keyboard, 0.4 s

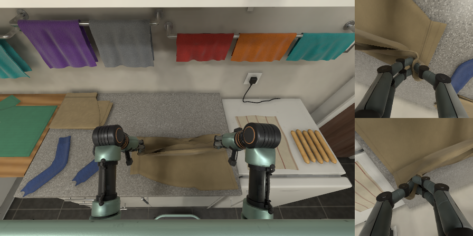R 176 591 287, -20 92 33, -94 -27 18, 0, tips 0 -6 144, 12 5 146, -12 5 145. L -179 656 300, 14 96 26, -95 20 -22, 0, tips 0 7 145, 12 -9 148, -12 -5 147. Base. Head 0 54. Camera 909, 0 81 58, 100 0 0

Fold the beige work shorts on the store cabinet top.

R> a6 r37 w51 i2 e4 j2 L> a3 r21 w31 i2 q5 l1
